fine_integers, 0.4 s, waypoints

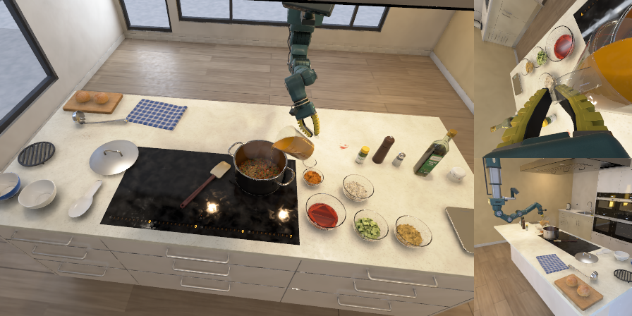R 675 66 1195, 50 49 -72, -3 -82 -58, 8. Base. Camera 1546 -153 1985, -66 -8 -75, -14 99 1
67525,6592,119494,-24613,2488,-6467,776,0,0,0

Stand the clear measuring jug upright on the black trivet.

67602,6093,119913,-24037,2680,-6229,162,0,4,0
